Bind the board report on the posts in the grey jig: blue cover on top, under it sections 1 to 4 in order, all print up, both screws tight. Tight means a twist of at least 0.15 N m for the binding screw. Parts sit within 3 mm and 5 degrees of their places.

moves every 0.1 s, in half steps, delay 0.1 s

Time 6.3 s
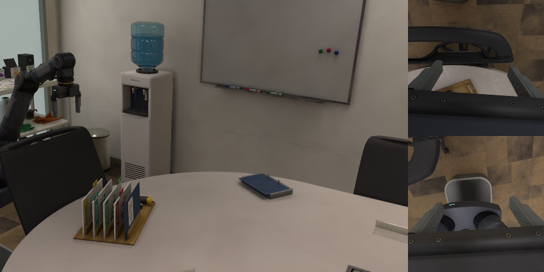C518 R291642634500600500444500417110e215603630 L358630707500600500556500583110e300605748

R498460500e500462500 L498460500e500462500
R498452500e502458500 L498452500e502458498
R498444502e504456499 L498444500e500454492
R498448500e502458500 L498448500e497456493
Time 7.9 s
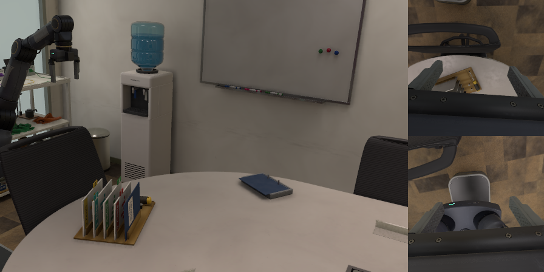C518 R291605633500600500444500417110e215566630 L358593707500600500556500583110e300569747

R498458500e500458500 L498456500e502458502
R498456500e500458500 L498456500e502458500
R496454501e500456500 L498454500e500456500
R496456501e500456500 L496454501e502456502
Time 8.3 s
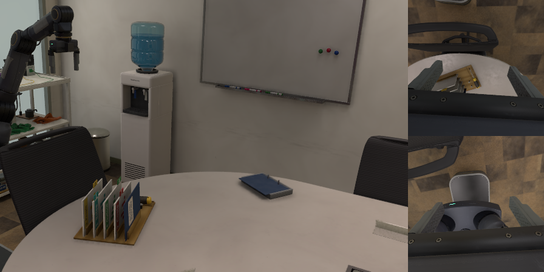C518 R291594634500600500444500417110e215557630 L358582707500600500556500583110e300559747

R498460500e500456500 L496458501e503460506
R498464500e500458500 L498464500e501458506
R498472500e498464500 L498472500e499464504
R496482501e498478500 L498482502e498478502
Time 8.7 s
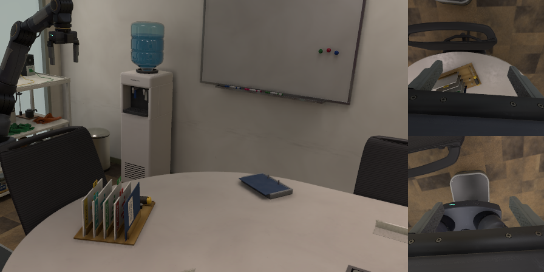C518 R291587634500600500444500417110e215547630 L358574707500600500556500583110e300550748

hold
hold
hold
B500503500
